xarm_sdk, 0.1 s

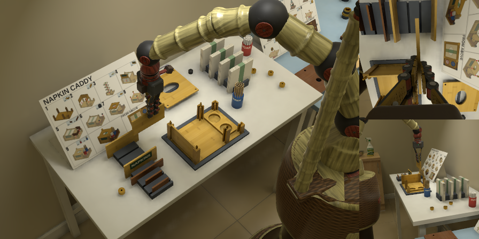R 472 519 200, 1 1 -100, 95 30 2, 5. Base. Camera -622 863 1447, 61 -25 -75, -38 -92 0
arm.set_servo_cartesian([472.4, 519.2, 199.8, 179.1, -0.5, 107.3])
arm.set_gripper_position(32)
base.move(0.0, 0.0, 0.0)

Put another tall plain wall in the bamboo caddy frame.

arm.set_servo_cartesian([481.1, 464.3, 214.1, 179.8, 0.3, 107.3])
arm.set_gripper_position(0)
